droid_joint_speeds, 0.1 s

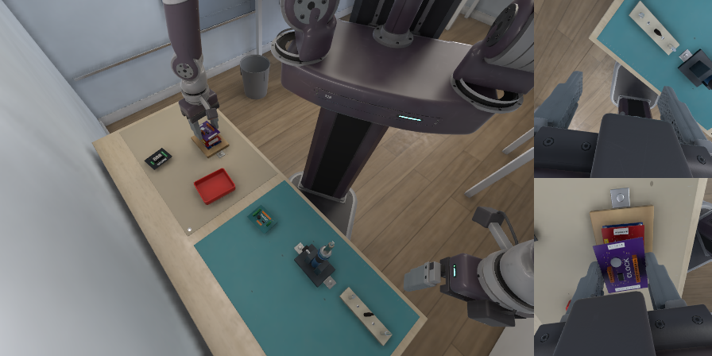R joints 68 7 82 81 2 9 45, 160 -427 72, 1 0 -100, -91 42 -1, 52. L joints 0 35 14 108 0 24 -1, 433 191 185, 0 0 -100, 0 -100 0, 94. Torso joints 792. Base. Camera 583 -79 634, -49 -17 -85, -35 94 2

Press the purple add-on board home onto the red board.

[0.07, 0.15, 0.00, -0.12, 0.35, 0.03, -0.16, 0.55, 0.00, 0.00, 0.00, 0.00, 0.00, 0.00, 0.00, 0.00, 0.000, 0.000, 0.000, 0.00]
